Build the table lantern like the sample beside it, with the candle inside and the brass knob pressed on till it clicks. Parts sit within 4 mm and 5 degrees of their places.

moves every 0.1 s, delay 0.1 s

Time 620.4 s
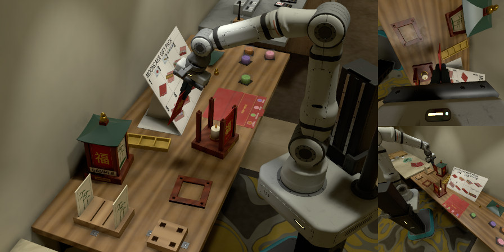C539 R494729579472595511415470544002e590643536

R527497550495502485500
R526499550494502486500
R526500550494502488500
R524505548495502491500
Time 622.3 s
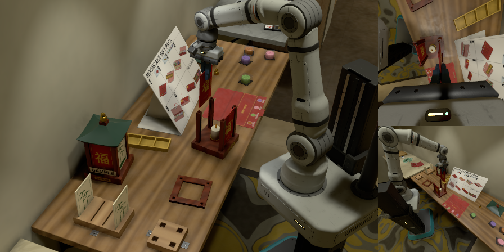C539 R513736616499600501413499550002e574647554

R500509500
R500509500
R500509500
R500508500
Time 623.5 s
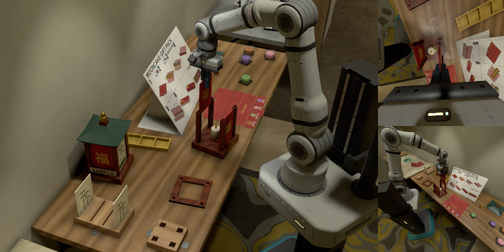C539 R513746615500600500413499550002e571648558

R500536500
R500539500
R500540500
R500539500
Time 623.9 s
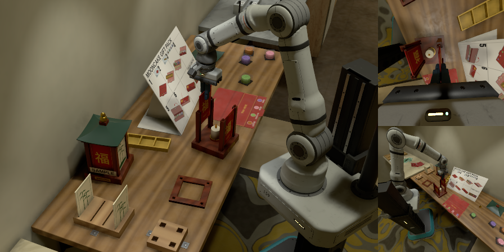C539 R512762616500600500413499550002e566651563

R500532499
R500523499
R500514500
R500509500
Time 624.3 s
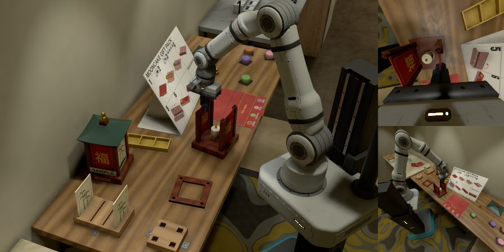C539 R513774615500600501413499550002e561654568

R500504500500500501500
hold
R500502500
hold
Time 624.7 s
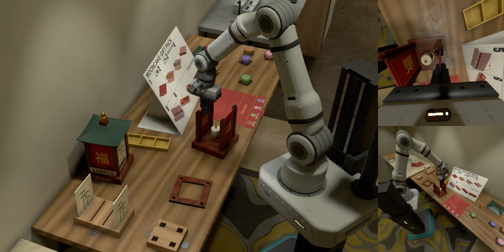C539 R513775615499600501413499550002e561654568

R500502500500500500514
hold
hold
hold
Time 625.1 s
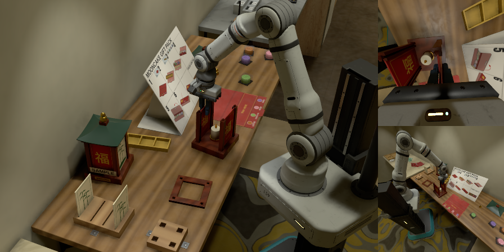C539 R512775615499600501413499550016e561655568

hold
hold
hold
R500489500500500500506
R499475500
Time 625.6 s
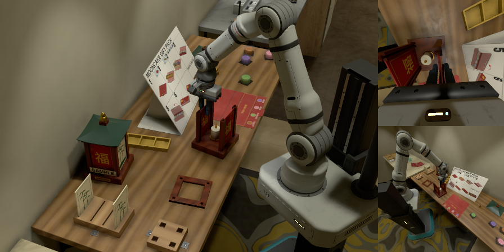C539 R513775615499600501413499550016e562654567

R496461497501499502500
R490454493503499504500
R480456484507499507500
R471464477510499511500
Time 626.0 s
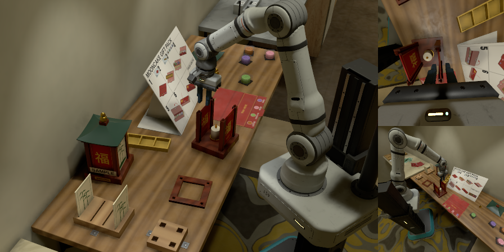C539 R510757613495600504413494549022e570648557

R465474473510498515500
R464481473510498516500
R465487473509499517500
R464490471507498518500
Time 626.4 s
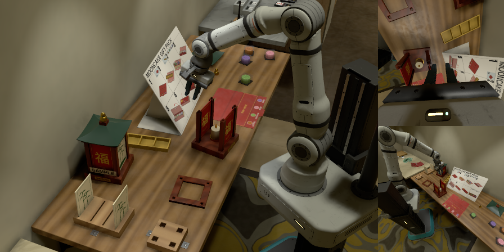C539 R495746601474595518416468544022e578645545

R463491470506497519500
R461492468505497519500
R459494464503497518500
R457496461500497515500
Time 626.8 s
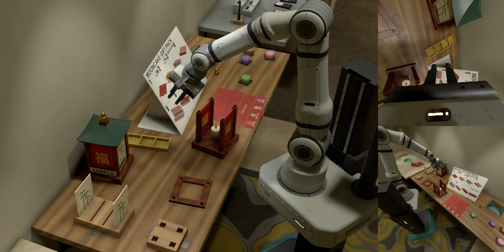C539 R480742588449582524427443538022e580644541

R457499460497496510500
R457502459495496505500
R458505459494496503500
R458507458494496501500
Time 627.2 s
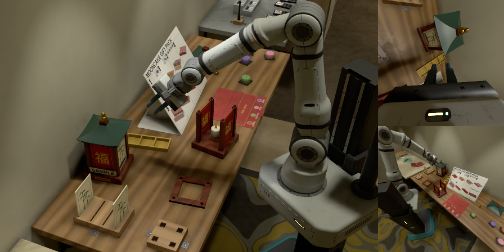C539 R462741570437576517433436537022e571646541

R459509459494496498500
R461511459494496494500
R463514460494497489500
R465516461495498485500
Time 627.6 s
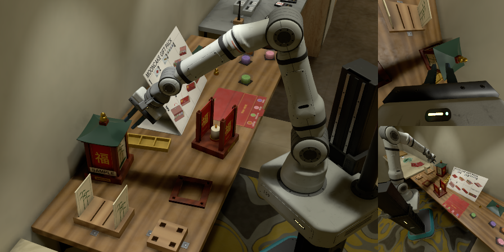C539 R445744552441581507427443539022e556651539

R468517465496498482500
R472516468496498481500
R474516469497498481500
R473516469498498481500
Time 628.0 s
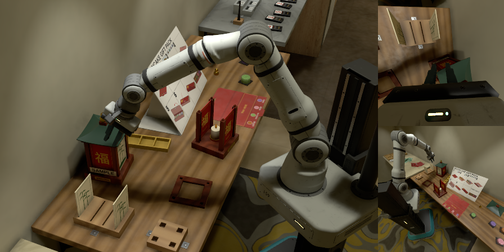C539 R432750537465594501414467539022e535662535

R471518468499498481500
R469520467500498483500
R470525468500499487500
R474528472500499491500
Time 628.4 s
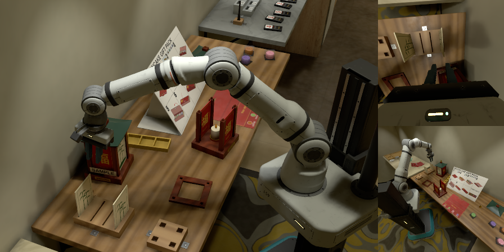C539 R420758522491600500407492537022e513684529

R484527483500499495500
R493522494
R498512499
hold
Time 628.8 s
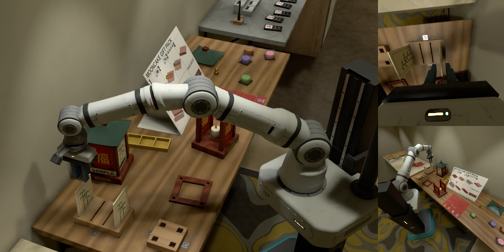C539 R414769516498600500407498536022e506696526

R500501500
hold
hold
hold
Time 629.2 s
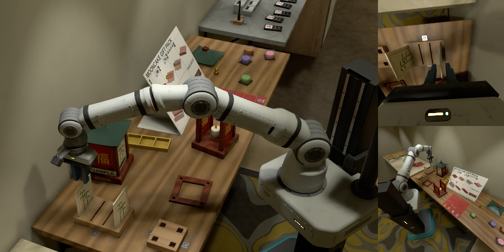C539 R414769516498600500407498536022e506696526

hold
R501509500500500501500
R502517500501501501500
R501521501501501501500
R500521501
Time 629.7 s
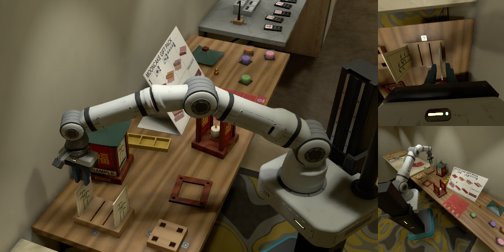C539 R414773516497600501407496537022e506696526

R499520501
R500517500
R500510500
hold
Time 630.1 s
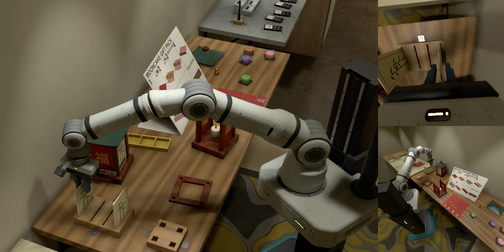C539 R414781516496600501407496537022e505698526

hold
hold
hold
R500501500500500500478
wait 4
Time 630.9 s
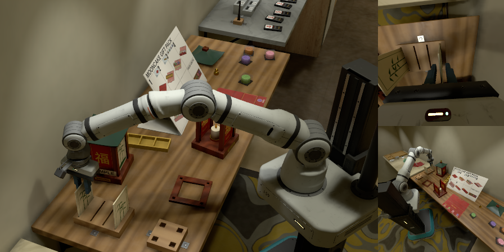C539 R414781516496600501407496537022e505698526

hold
hold
hold
hold
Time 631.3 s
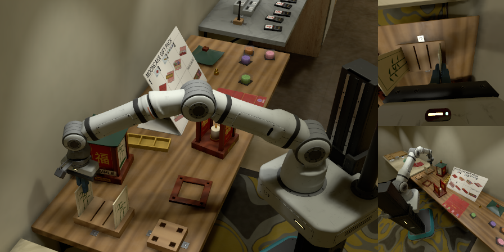C539 R414781516496600501407496537003e505698526

hold
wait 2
R501491500
R501479500
R502468500500498501500
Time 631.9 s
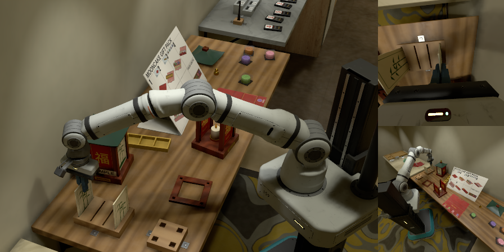C539 R414778516496600501407496537002e505698526

R504462501500495502500
R508455503499491505500
R513450506499488507500
R520450509500486510500
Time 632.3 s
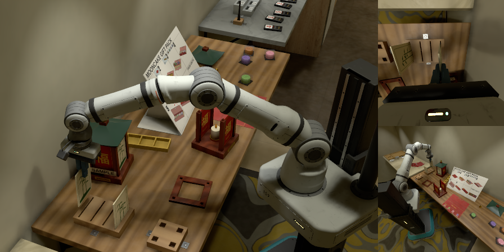C539 R416761517491600500404491528002e511688527

R526455510501485512500
R532461512502485512500
R535465514503486512500
R539471516504487512500
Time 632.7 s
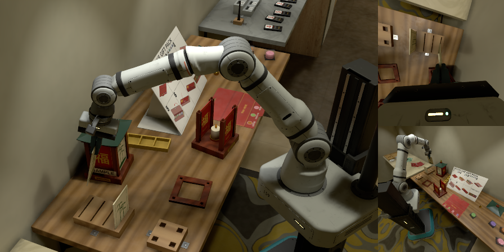C539 R428742522473596498404474506002e530666530

R543474517505486511500
R546478519506486509500
R547481520506487506500
R548484522507487503500
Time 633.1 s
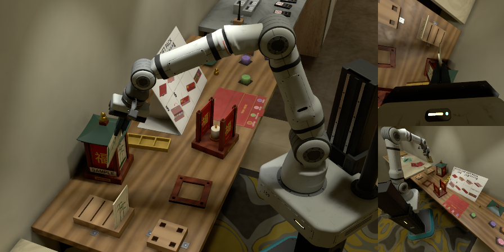C539 R447731530459591498410459484002e555651534

R548486525508487500500
R547488528509487498500
R546490531509487498500
R545492534510487496500
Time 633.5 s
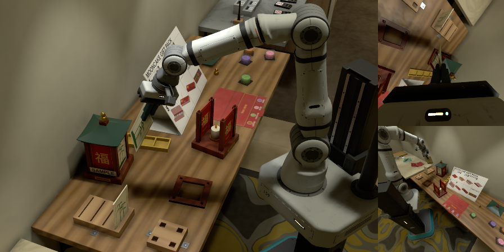C539 R469724543457590501417461459002e582644536

R544494536510487494500
R542498538508487491500
R540500540507488488500
R538502541505488486500
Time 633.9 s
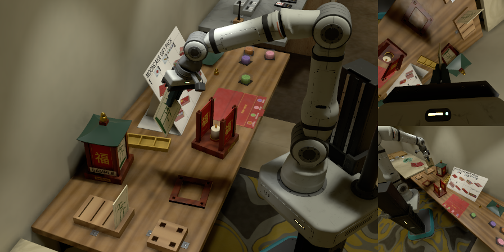C539 R485722558465593505423474442002e592643535

R536504541504487485500
R534505542502487485500
R533505543500487485500
R533507544498487486500
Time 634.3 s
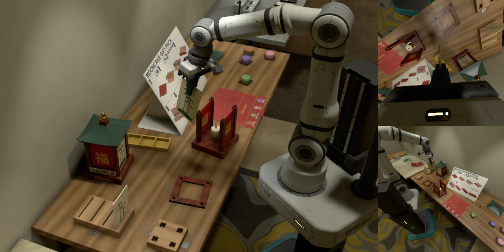C539 R502724578486599505434494425002e591643536

R533509544498486488500
R532514542498487490500
R529518538498490493500
R518521525498494496500
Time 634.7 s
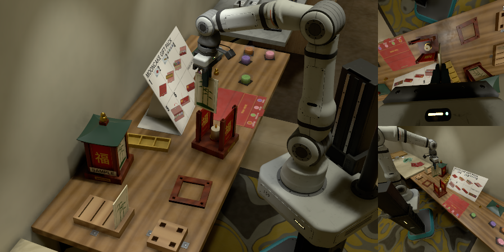C539 R515729595499600500449500414002e586644541

R508520512
R502513504
hold
hold
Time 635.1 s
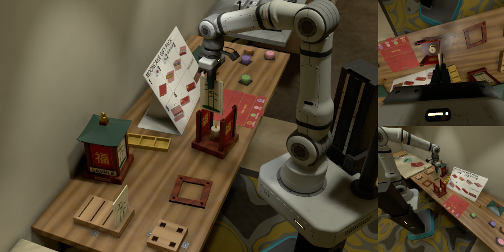C539 R517734598500600500450500413002e584644543

hold
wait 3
R500503500500499501500
R500506499
R500507499
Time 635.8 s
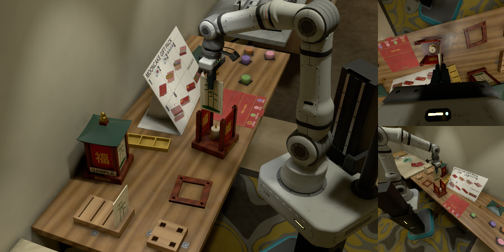C539 R517735598499600500451500413002e584644544

R500508500
R500509500
R500510500
R500510500
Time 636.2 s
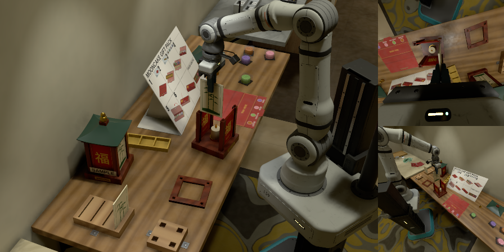C539 R517739598499600500451500413002e583644544

R500510500
R500509500
R500507500
R500504500
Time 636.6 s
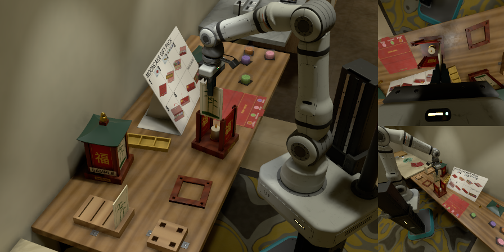C539 R517742598500600500451500413002e582644545

R500502500
hold
hold
R500508500
R500517500
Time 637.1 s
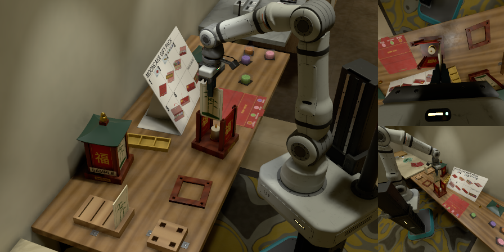C539 R517743598499600500451500413002e581644545

R500525500
R500531499
R500536499
R500539499
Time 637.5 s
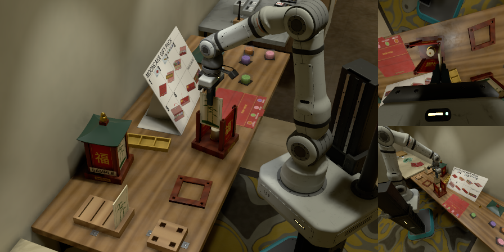C539 R517756598500600500451500413002e576646550

R500540500
R500539500
R500532499
R500523499
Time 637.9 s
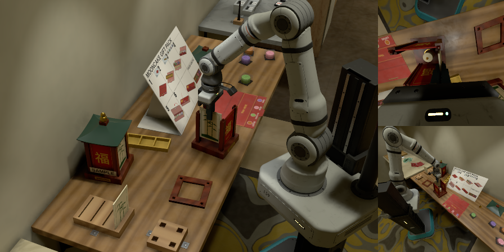C539 R517771598500600500451500413002e568649557

R500514499
R500509500
hold
hold
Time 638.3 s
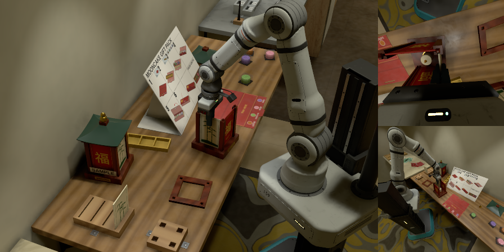C539 R517775598500600500451500413002e566650558

R500502499499500500514
hold
hold
hold
hold
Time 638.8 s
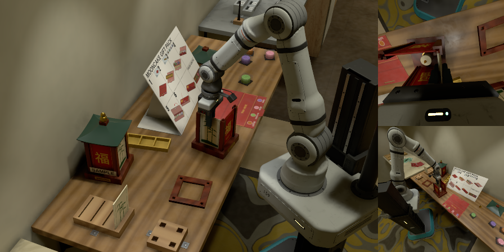C539 R517776598500600500451499413016e566650559

hold
hold
hold
R500489501500500500506
R499476500500499501500
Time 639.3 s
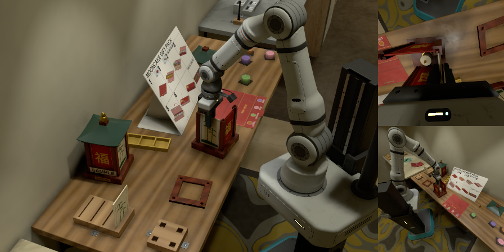C539 R517774598500600499451499413016e567650558

R495470494501497502500
R490472488502494502500
R483481482504490504500
R478490477505486507500
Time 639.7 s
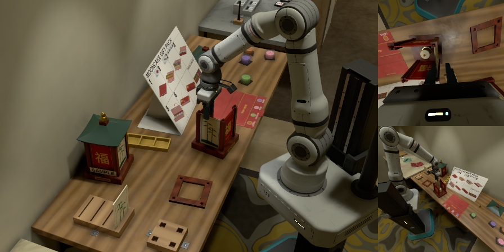C539 R514763595497600502457500410022e572647552

R476495475506484509500
R476497475506484510500
R477499475506485510500
R477500476506485511500
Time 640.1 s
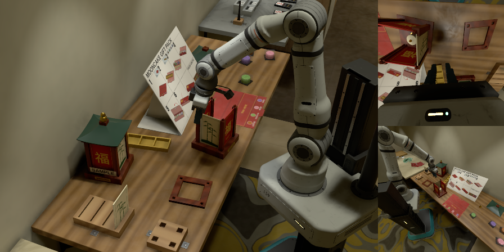C539 R503760582480598509481505402022e577645544

R476500475506484511500
R476500474505484511500
R475500473505484510500
R475500472504484510500
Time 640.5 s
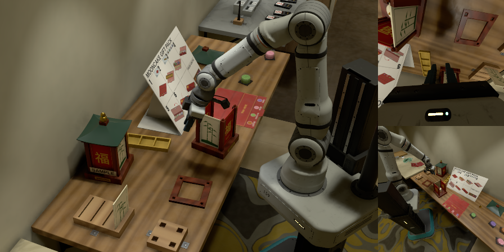C539 R494760573465593510500511401022e579644541

R474500470503483508500
R474500468503482506500
R473501467503481505500
R473501466502481504500
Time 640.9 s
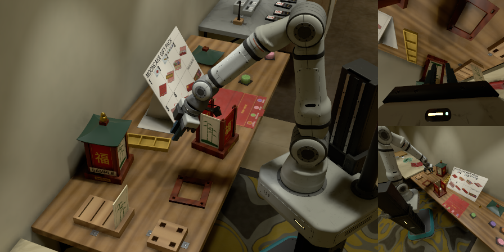C539 R482759558453588504527519406022e575645540

R473500466501481503500
R474500466501480502500
R474500466501480500500
R475501466501481498500
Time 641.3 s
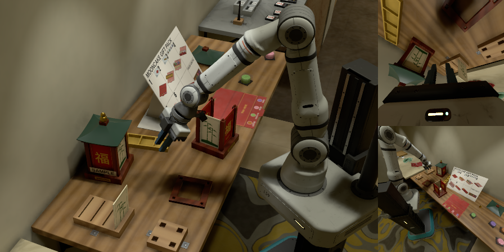C539 R471759543451587492552522417022e567647539

R477502467500481495500
R478502468500482493500
R479502469500482493500
R479503469499482493500
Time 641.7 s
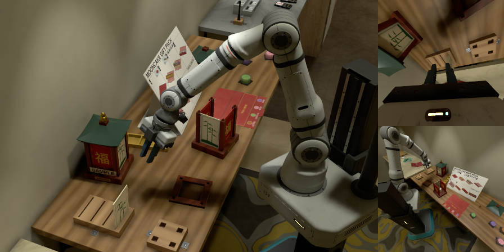C539 R462759528463591481574517435022e556650537

R479504469498482493500
R478506469498482493500
R478510469498483495500
R480515470498485497500
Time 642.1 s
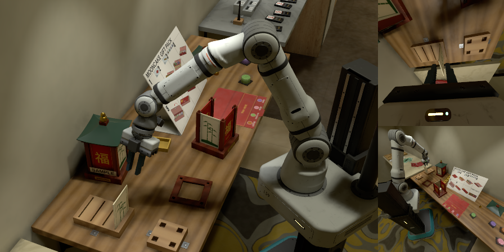C539 R452762515479593472590508457022e542657534

R486519479499491499500
R492519490
R497512497
R500505500
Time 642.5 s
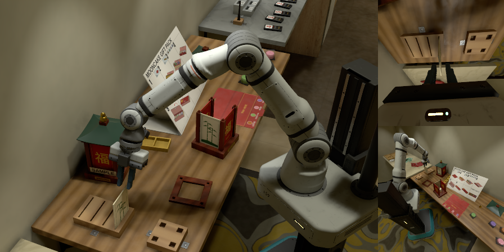C539 R448768509482594469593506464022e535662532

hold
hold
hold
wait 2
R496511498499501498500
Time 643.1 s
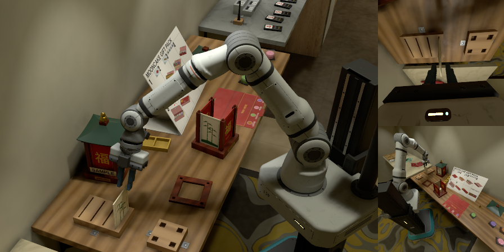C539 R449769509482593469593506464022e535662532

R493522496
R493527495500500498500
R497523496500500499500
R499513498
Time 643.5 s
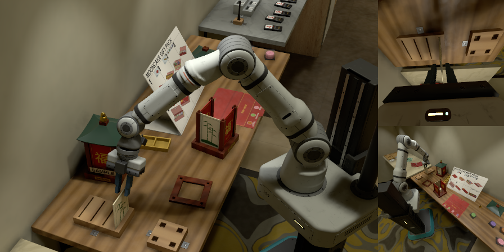C539 R446776507484594469593504464022e530666531

R500505500
hold
hold
hold
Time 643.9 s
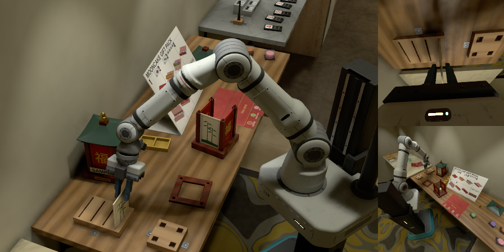C539 R446779507484594469593504463022e528668531

R500501500500500500478
hold
hold
hold
hold
